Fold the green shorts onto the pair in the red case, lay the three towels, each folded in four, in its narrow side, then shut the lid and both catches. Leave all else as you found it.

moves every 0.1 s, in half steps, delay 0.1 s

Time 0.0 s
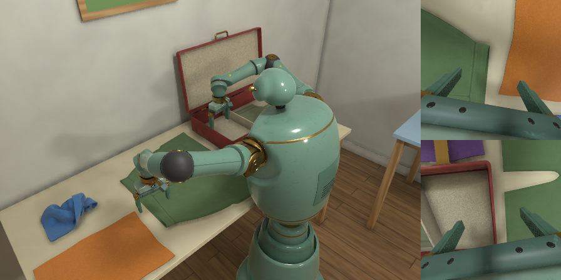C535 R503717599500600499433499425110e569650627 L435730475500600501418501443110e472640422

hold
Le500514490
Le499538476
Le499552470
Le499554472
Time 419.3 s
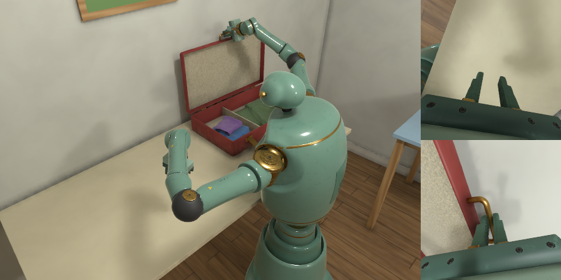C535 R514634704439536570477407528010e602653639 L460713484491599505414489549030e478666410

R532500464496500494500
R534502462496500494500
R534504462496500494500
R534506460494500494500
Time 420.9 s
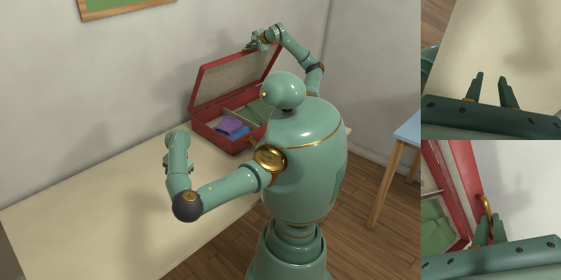C535 R546644667444554563465416541010e628666635 L460713483491599505414489549030e478666410

R527528473494500494500
R525526475494500492500
R523526477
R523526481496500494500
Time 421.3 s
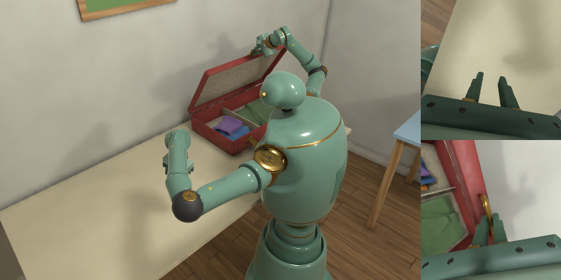C535 R551648661446558561462418544010e631668634 L460713483491599505414489549030e478666410

R521524483496500494500
R519522485496500494500
R517522487496500496500
R514518491496500496500
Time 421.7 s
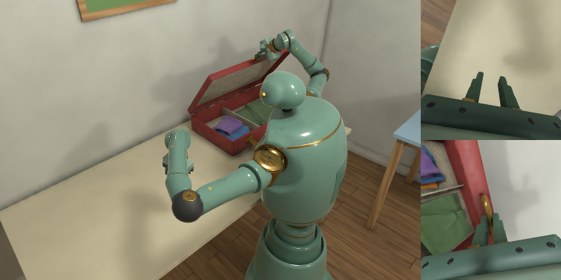C535 R555653656447561560460420546010e634672633 L460713483491599505414489549030e478666410

R508512498
R504506504
hold
hold
R500502506502502496500
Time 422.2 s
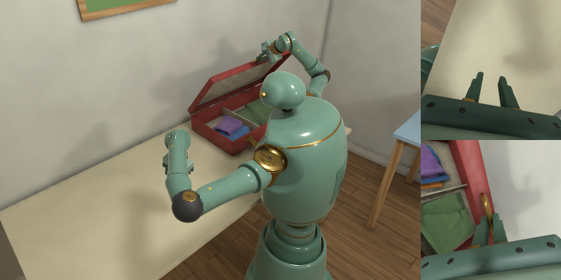C535 R557655655448562559460421547010e635673632 L460713483491599505414489549030e478666410

R498502506
hold
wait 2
R496502504
R494502504 B499499500
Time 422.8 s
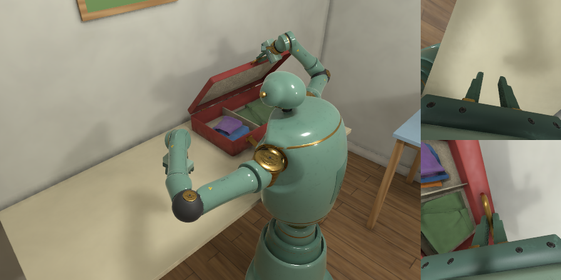C535 R557655655449562559460422547010e634673633 L460713483491599505414489550030e478666410

R490502503 B498499499
R486502503 B498498498
R484502501 B498497497
R482502501500498498500 B497497497
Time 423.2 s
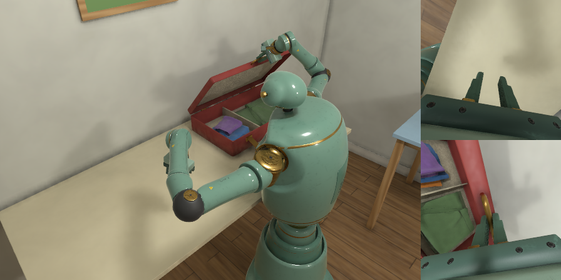C535 R557655655449562560460422547010e635671633 L461713484491599505414489550030e478666411

R478502503 B496497497
R476502501502498498500 B495496496
R472502501502496498500 B495495496
R470502499 B494495495
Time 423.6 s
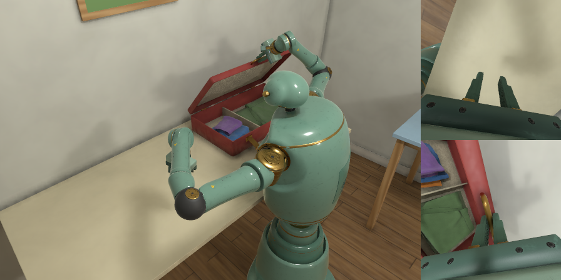C535 R557655655450562560460422547010e637670634 L463713486491599506414489551030e479666412

R468502498 B493495494
R466502498500496498500 B493494494
R464502498 B493494494
R462502498502496498500 B492493493
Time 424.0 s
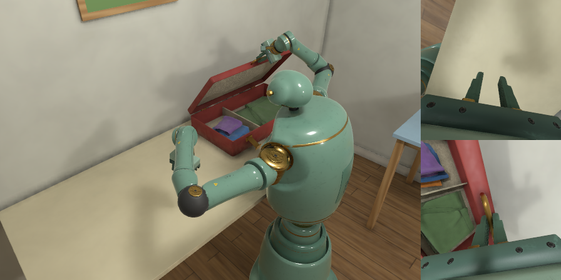C535 R557655655450562560460422547010e639666635 L467713489491599506415489552030e482666415

R458502496502496498500 B492492493
R456502496500496498500 B491492493
R452502498500496498500 B491492492
R452502496502494498500 B491492491
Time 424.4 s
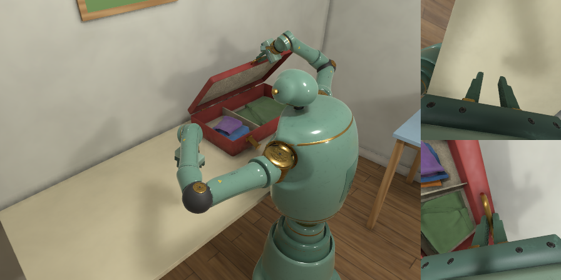C535 R556655655450562560459422548010e642662637 L471713492491599506416489554030e485666418

R450502496 B490491491
R450504496502496500500 B489491491
R446504495500494500500 B489491491
R446502493500494498500 B489490491
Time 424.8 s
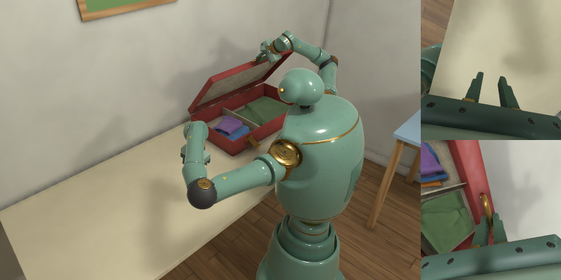C535 R556655655450562560460422547010e644658638 L477713497491599506418489556030e488666422

R442502493502494498500 B488490490
R442504493 B488490490
R442504493502494498500e456478504 B488490489
R440502493e458480504 B488490489
